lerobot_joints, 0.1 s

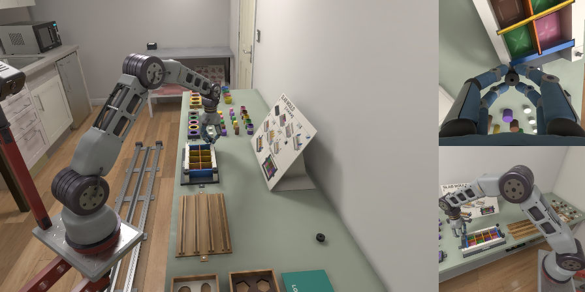R joints 4 40 81 0 59 -112, 960 -48 65, 0 0 -100, -31 95 0, 10, tips 18 -13 147, 18 13 147, -18 13 146, -18 -13 146. Torso joints 296. Base. Camera -8 -715 708, 73 47 -50, 54 -84 -1
{"j1.pos": 4.2, "j2.pos": 40.2, "j3.pos": 80.6, "j4.pos": 0.0, "j5.pos": 59.1, "j6.pos": -112.2, "grip.pos": 8, "thumb_x.pos": 18.2, "thumb_y.pos": -13.1, "thumb_z.pos": 146.7, "index_x.pos": 18.4, "index_y.pos": 13.4, "index_z.pos": 146.7, "middle_x.pos": -18.4, "middle_y.pos": 13.5, "middle_z.pos": 146.5, "ring_x.pos": -18.4, "ring_y.pos": -13.4, "ring_z.pos": 146.4, "t1.pos": 295.7, "forward.pos": 0.0, "left.pos": 0.0, "turn_left.pos": 0.0}

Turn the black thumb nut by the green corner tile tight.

{"j1.pos": 4.2, "j2.pos": 40.2, "j3.pos": 80.6, "j4.pos": 0.1, "j5.pos": 59.1, "j6.pos": -142.2, "grip.pos": 8, "thumb_x.pos": 18.2, "thumb_y.pos": -13.1, "thumb_z.pos": 146.8, "index_x.pos": 18.4, "index_y.pos": 13.1, "index_z.pos": 146.6, "middle_x.pos": -18.4, "middle_y.pos": 14.1, "middle_z.pos": 146.7, "ring_x.pos": -18.4, "ring_y.pos": -13.6, "ring_z.pos": 146.3, "t1.pos": 295.7, "forward.pos": 0.0, "left.pos": 0.0, "turn_left.pos": 0.0}
